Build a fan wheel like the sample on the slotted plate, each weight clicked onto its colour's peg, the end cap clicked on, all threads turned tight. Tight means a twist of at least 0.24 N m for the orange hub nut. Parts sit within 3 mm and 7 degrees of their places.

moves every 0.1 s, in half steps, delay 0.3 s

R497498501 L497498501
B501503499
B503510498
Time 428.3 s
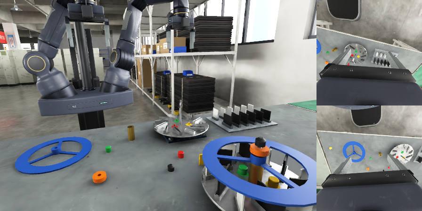C517 R440490415500600500591500542110e397432480 L527493461500600500591500542110e474425518

R499500502 B507520495
B511531492
B515541490
B518550488
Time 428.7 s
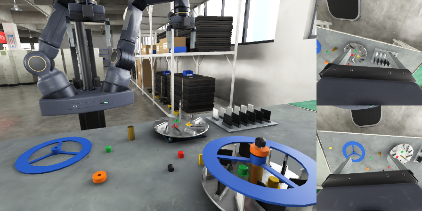C517 R442490414500600500591500542110e399432480 L529493461500600500591500541110e476425518

B520555487
B522561485
B524564484
B525567483
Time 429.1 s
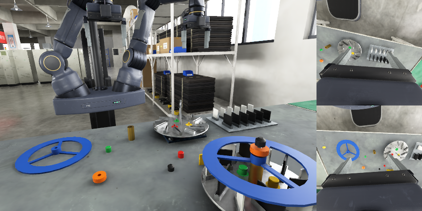C517 R458490415500600500592500539110e415432482 L547493458500600500592500538110e493425517

B525567484
B524566484
B523564484
B521558485
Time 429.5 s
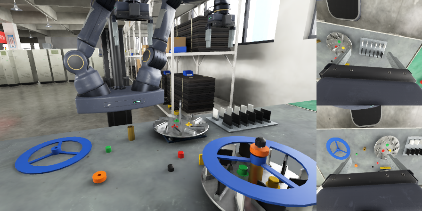C517 R483490414500600500594500535110e442432483 L573493453500600500594500534110e521425515

B519552487
B516544490
B512536492
B509526494
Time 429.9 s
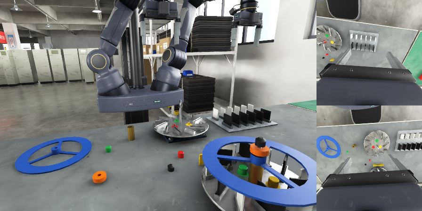C517 R508490412500600500595500530110e474432482 L600493447500600500595500530110e555425510

B505515496
hold
hold
hold
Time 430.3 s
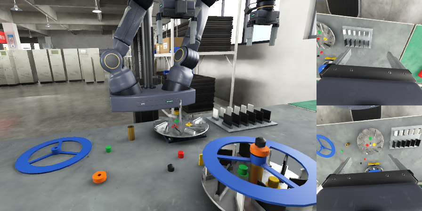C517 R518490411500600500596500529110e484432482 L611493445500600500596500528110e566425509

hold
hold
hold
hold
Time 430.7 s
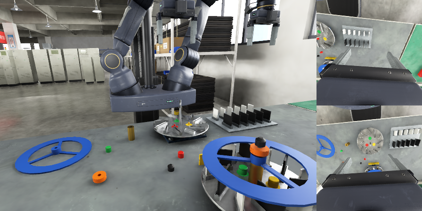C517 R518490411500600500596500528110e485432482 L611493444500600500596500528110e567425509

L494506501
L490518498500500500460
L480542491500500500460
L466566482500500500460
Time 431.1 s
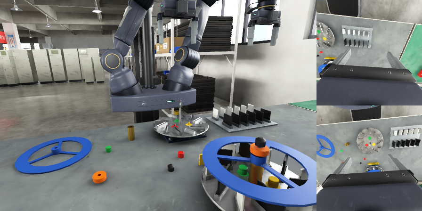C517 R518490411500600500596500528110e486432482 L611493444500600500596500528110e567425508

L452584471
L441592466498500499460
L434596462498500499460
L434596462498500499460
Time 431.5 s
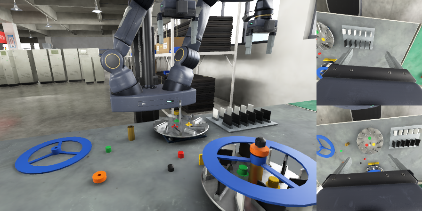C517 R518490411500600500596500528110e486432482 L607504441500600500596500528092e568425507

L444590468500500500463
L455580476
L473552486
L485528494
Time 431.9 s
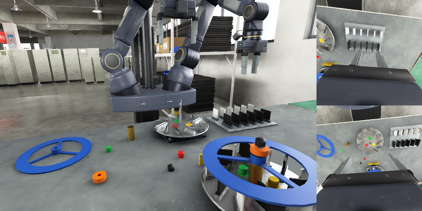C517 R518490411500600500596500528110e486432482 L594524433500600500596500528034e572426500

hold
L497502501
hold
L499498502
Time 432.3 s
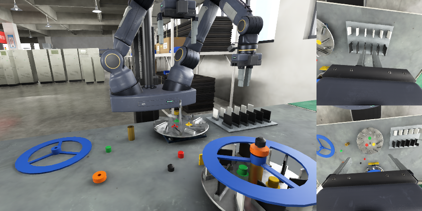C517 R518490411500600500596500528110e486432482 L590534431500600500596500528019e575428492

hold
hold
L496498502
L496496502
L496496502
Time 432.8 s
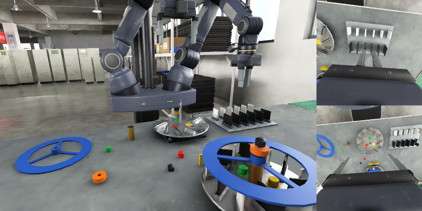C517 R518490411500600500596500528110e486432482 L590534431500600500596500528019e576428492

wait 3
R497496501
R494492498497502498500
R488484492496504495500
R485476487494504491500
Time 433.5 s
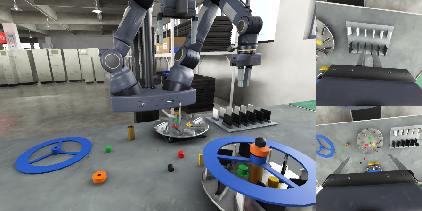C517 R518490411500600500596500528110e486432482 L590534431500600500596500528019e575428492

R479466481492506490500e484492506
R473458479489508488500e482492509
R468452476487512484500e475490512
R461444473486512481500e466486513
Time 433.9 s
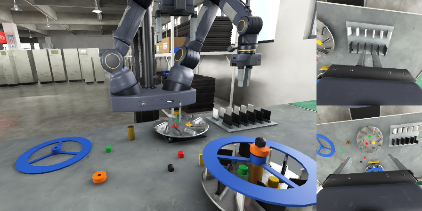C517 R517488409503600498596498526110e484431482 L590534431500600500596500528019e575428492

R457438475485512480500e461484514
R453428480483512476500e449482521
R459424493483508471500
R471426514488500472500
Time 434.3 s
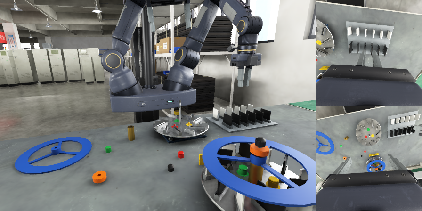C517 R510477403515598488597488519110e476428485 L590534431500600500596500528019e575428492

R486436531491494474500
R496446541493488478500e428490530
R499450543494486477500e420492525
R496454544497484476500e415494517
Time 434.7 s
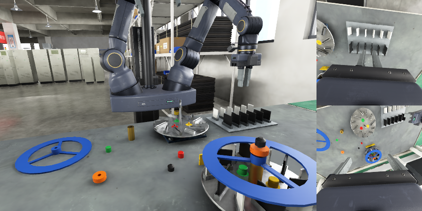C517 R503462403533592477594471518110e463424491 L589534431500600500596500528019e575428492

R495458545500484476500e413496510
R495464543502482477500e411498502
R497470539504482476500e414500491
R501478537508480479500e419502480
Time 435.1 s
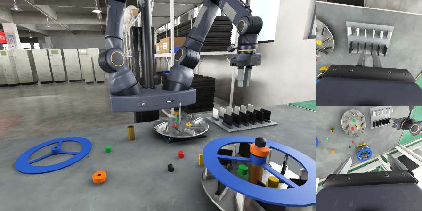C517 R503452412550584479586457528110e446423495 L589534431500600500596500528019e575428492

R502484536509480480500e421504470
R502488528510480482500e425504458
R497492505511482484500e430504439 L499498502
R488502468512486486500e441502413
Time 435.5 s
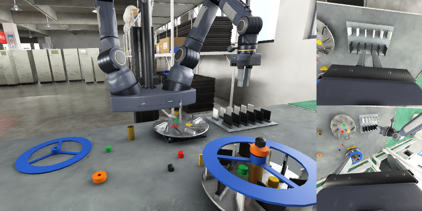C517 R503447419563576487575444536110e433423494 L589534431500600500596500528019e575428492

R482516424513490492500e453502389
R483534398510496500500e474504380
R490556388508498506500e494508379
R502576392508498510500e512512381
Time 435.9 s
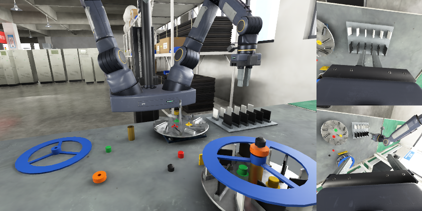C517 R503446419572569501563433540110e418424482 L589534431500600500596500528019e575428492

R512592399507498517500e530514387
R520602412507498522500e545514397
R525610422503498527500e558516406
R528614432499496529500e565518416
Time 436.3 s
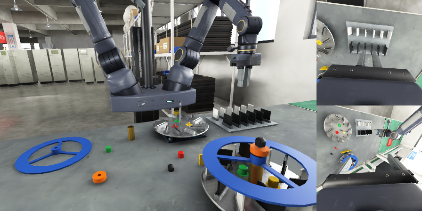C517 R501459394569571509564433536110e418426451 L589534431500600500596500528019e575428492

R529612444497494532500e575520428
R527608453496494534500e581520439
R525604461493492534500e584520449
R522594469492492533500e582520462
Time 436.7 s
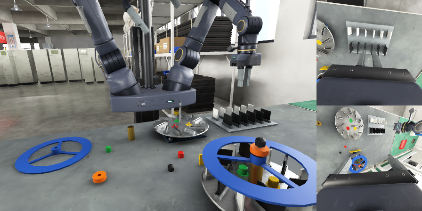C517 R506479380556582513574443536110e428429437 L589534431500600500596500528019e575428492

R519588472490490532500e584522470
R516576477488490531500e581522478
R512564479488490528500e571520486
R510554485489490526500e565518491
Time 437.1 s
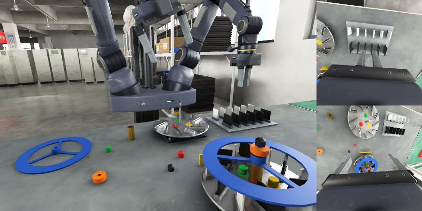C517 R512500371535593512583463543110e444433426 L589534431500600500596500528019e575428492

R507544486490492522500e559518495
R505534489491492520500e552516499
R504526491491494516500e542514500
R503518495492496512500e530510502
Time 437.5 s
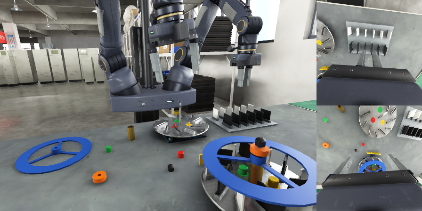C517 R515515367514599507585484551110e459437422 L589534431500600500596500528019e575428492

R501514496494496508500e522508500
hold
hold
R499498502
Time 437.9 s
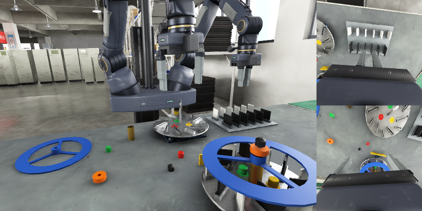C517 R516521364501600501583499555110e469440423 L590534431500600500596500528019e575428492

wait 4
R496498502
R495498504
hold
hold
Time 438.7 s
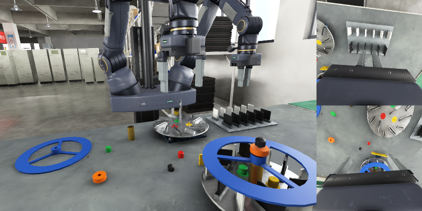C517 R517522364500600500583500556110e469440423 L590534431500600500596500528019e575428492

R499500502500502500500
R499506502500510500500
R497520501500522500460
R497548501500550500460
R497574501499578502460
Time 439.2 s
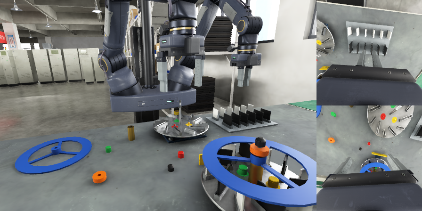C517 R516522364500600500584500555110e469440423 L590534431500600500596500528019e575428492

R499594502499594502500
R499600502498592499500
R496606502498570499460
R497604501498544499460
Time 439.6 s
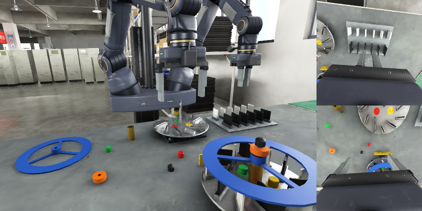C517 R516531364500600500597500526109e473442422 L589534431500600500596500528019e575428492

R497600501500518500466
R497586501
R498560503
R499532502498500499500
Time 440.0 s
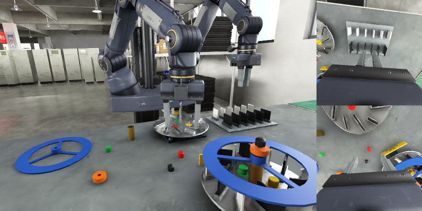C517 R516552364500600500597500476070e481450419 L590534431500600500596500528019e575428492

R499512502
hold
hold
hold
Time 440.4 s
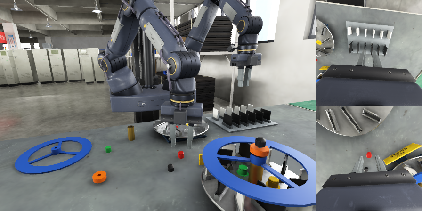C517 R516566364500600500597500474036e484457415 L590534431500600500596500528019e575428492

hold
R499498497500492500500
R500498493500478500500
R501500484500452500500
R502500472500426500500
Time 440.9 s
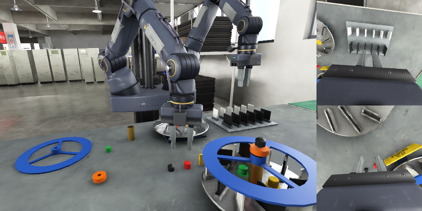C517 R516566364500600500597500474036e484457415 L590534431500600500596500528019e575428492

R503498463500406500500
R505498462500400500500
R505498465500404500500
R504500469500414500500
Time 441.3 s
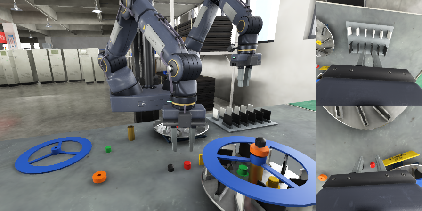C517 R517566361500600500600500505036e482459412 L590534431500600500596500528019e575428492

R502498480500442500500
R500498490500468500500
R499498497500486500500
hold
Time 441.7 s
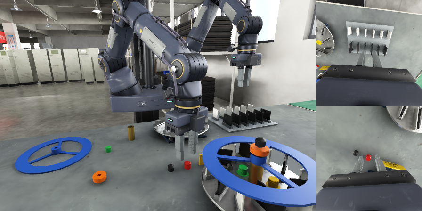C517 R518566353500600500575501566036e478465405 L590534431500600500596500528019e575428492

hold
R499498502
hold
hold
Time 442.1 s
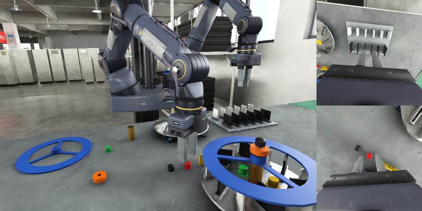C517 R519566352499600500564501577036e477466404 L590534431500600500596500528019e575428492

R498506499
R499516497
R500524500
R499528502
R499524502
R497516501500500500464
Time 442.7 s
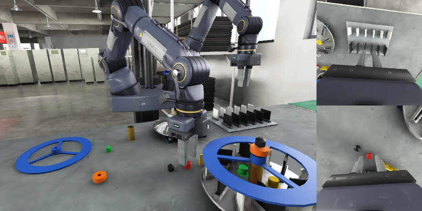C517 R519569351499600500564501577036e477468403 L590534431500600500596500528019e575428492

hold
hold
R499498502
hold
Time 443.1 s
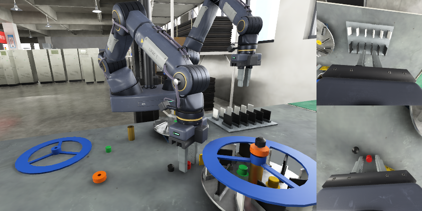C517 R519573351499600500564500577036e478471402 L590534431500600500596500528019e575428492

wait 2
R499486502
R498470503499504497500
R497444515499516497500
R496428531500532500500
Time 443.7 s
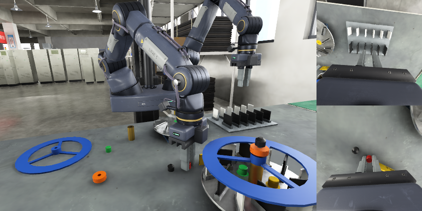C517 R519573351499600500564501577017e478471402 L590534431500600500596500528019e575428492

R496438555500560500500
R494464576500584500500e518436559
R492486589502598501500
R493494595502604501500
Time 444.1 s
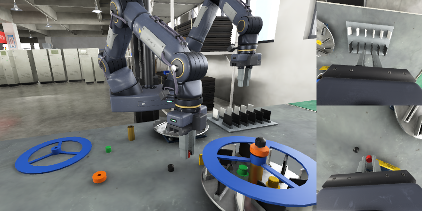C517 R519563354500600500573500569017e477463406 L589534431500600500596500528019e575428492

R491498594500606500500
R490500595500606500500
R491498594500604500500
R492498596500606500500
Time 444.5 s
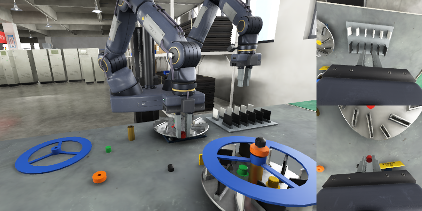C517 R518559371500600500599500511017e481450419 L590534431500600500596500528019e575428492

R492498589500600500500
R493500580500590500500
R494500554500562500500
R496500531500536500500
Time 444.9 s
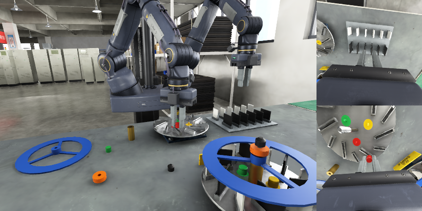C517 R516559390500600500581500441017e486442434 L590534431500600500596500528019e575428492

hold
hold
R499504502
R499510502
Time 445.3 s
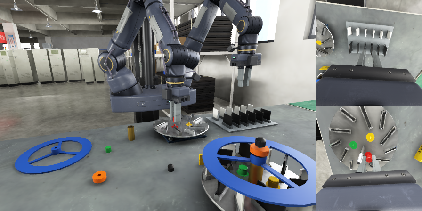C517 R515559402500600500545500411017e490439445 L590534431500600500596500528019e575428492

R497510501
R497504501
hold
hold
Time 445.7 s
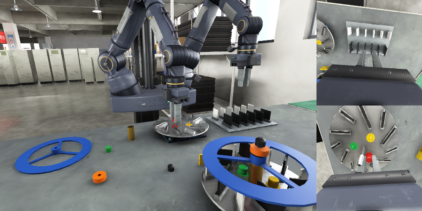C517 R515560402500600500544500410017e491440444 L590534431500600500596500528019e575428492

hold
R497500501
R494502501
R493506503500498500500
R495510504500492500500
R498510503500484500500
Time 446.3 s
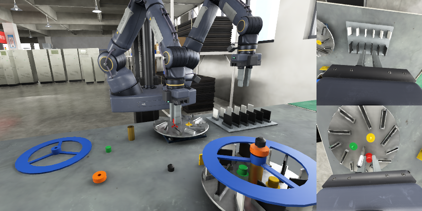C517 R515561402500600500544500410017e491440444 L590534431500600500596500528019e575428492

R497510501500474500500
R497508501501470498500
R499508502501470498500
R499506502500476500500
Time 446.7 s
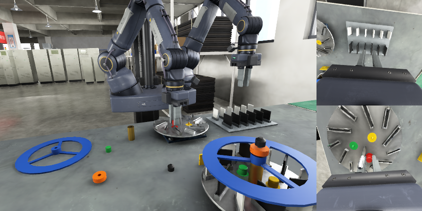C517 R514563402500600500549500413017e491441443 L590534431500600500596500528019e575428492

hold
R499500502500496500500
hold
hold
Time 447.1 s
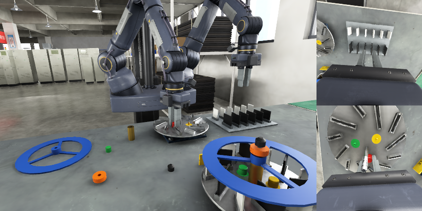C517 R515564402500600500566500425017e490441440 L590534431500600500596500528019e575428492

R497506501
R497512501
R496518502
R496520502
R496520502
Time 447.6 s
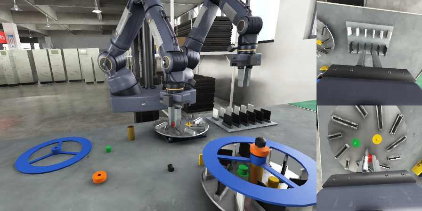C517 R515564402500600500567500426017e490441439 L590534431500600500596500528019e575428492

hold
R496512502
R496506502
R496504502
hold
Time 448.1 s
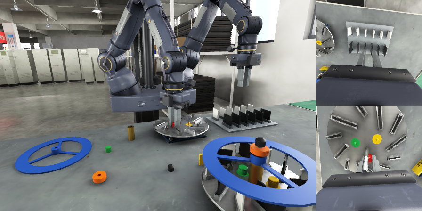C517 R514565402500600500567500426017e490442439 L589534431500600500596500528019e575428492

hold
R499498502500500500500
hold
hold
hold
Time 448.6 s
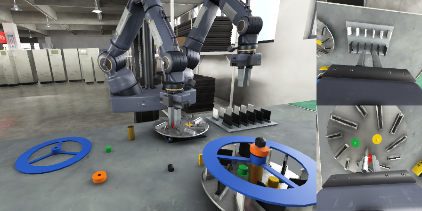C517 R514565402500600500567500426017e490442439 L590534431500600500596500528019e575428492

R499498502500500500511
hold
hold
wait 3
R496496502
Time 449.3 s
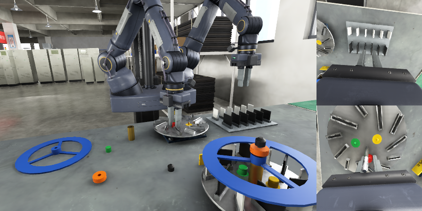C517 R515565402500600500567500425028e490441439 L590534431500600500596500528019e575428492

R496484502
R496474502
R497468501
R490472500500500500509
R472484495500496500500
